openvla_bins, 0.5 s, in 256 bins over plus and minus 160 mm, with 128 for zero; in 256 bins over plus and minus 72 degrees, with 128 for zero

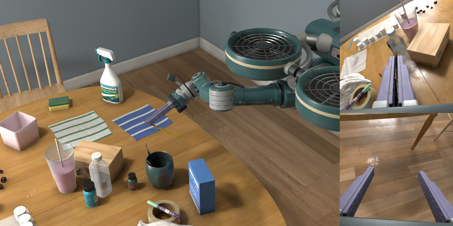R 502 -77 2019, -67 63 39, -18 -65 74, 80. L -69 27 1734, -79 61 -3, -24 -26 93, 4. Camera 1255, -5 -82 -57

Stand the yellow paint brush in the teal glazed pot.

128 128 128 128 128 128 255 113 143 76 128 79 152 0
